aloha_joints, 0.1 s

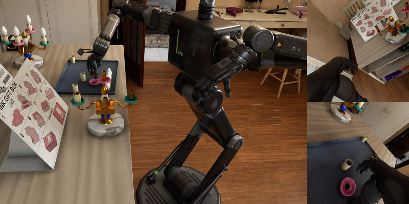R joints 102 78 -126 121 55 -96 142, 317 -464 929, 0 0 -100, -7 -100 0, 76, tips 15 1 124, 23 92 125, 7 92 125, -10 40 66, -22 39 60. L joints 68 121 -39 140 116 -64 9, 235 340 1184, 1 0 -100, -94 34 -1, 96, tips 15 12 123, 21 -106 124, 4 -106 125, -13 -107 122, -28 -104 102. Torso joints 358. Base. Camera 857 911 1652, -48 -70 -52, -84 54 5
[1.193, 2.107, -0.683, 2.447, 2.033, -1.111, 0.152, 1.00, 0.015, 0.012, 0.123, 0.021, -0.106, 0.124, 0.004, -0.106, 0.125, -0.013, -0.107, 0.122, -0.028, -0.104, 0.102, 1.772, 1.354, -2.198, 2.107, 0.961, -1.681, 2.479, 0.79, 0.015, 0.001, 0.124, 0.023, 0.092, 0.125, 0.007, 0.092, 0.125, -0.010, 0.040, 0.066, -0.022, 0.039, 0.060, 0.358, 0.000, 0.000, 0.000]

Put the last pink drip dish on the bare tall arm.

[1.192, 2.105, -0.682, 2.447, 2.032, -1.111, 0.154, 1.00, 0.015, 0.012, 0.123, 0.021, -0.106, 0.124, 0.004, -0.106, 0.125, -0.013, -0.107, 0.122, -0.028, -0.104, 0.102, 1.724, 1.331, -2.210, 2.076, 0.939, -1.634, 2.505, 0.79, 0.015, 0.002, 0.124, 0.023, 0.093, 0.125, 0.007, 0.091, 0.125, -0.010, 0.040, 0.066, -0.021, 0.039, 0.059, 0.358, 0.000, 0.000, 0.000]
